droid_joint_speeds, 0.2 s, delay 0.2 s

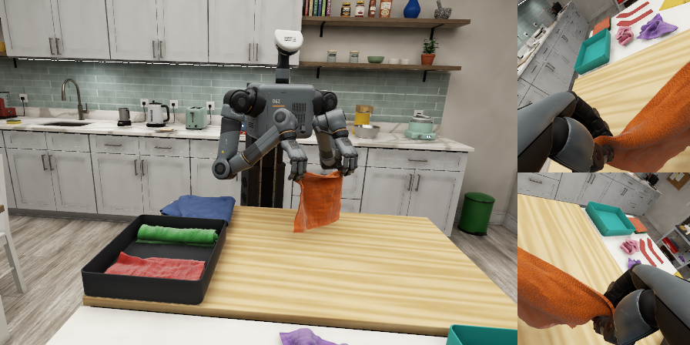R joints 3 17 -40 144 -7 -111 40, 389 -102 1041, -9 0 -100, 100 1 -9, 0, tips 17 42 122, 24 57 125, 6 55 124, -13 52 121. L joints 0 13 -39 143 -12 -110 35, 391 108 1040, -8 2 -100, -100 1 8, 2, tips 17 -41 122, 25 -59 124, 6 -59 125, -13 -54 121. Torso joints 749. Base. Camera 1382 -715 1388, -87 40 -28, 41 91 3

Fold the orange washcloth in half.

[-0.01, 0.01, 0.01, 0.00, 0.01, 0.01, -0.01, 1.00, 0.000, 0.000, 0.000, 0.000, 0.000, 0.000, 0.000, 0.000, 0.000, 0.000, 0.000, 0.000, 0.01, 0.00, -0.01, 0.00, 0.00, 0.00, 0.00, 1.00, 0.000, 0.000, 0.000, 0.000, 0.000, 0.000, 0.000, 0.000, 0.000, 0.000, 0.000, 0.000, 0.000, 0.000, 0.000, 0.00]
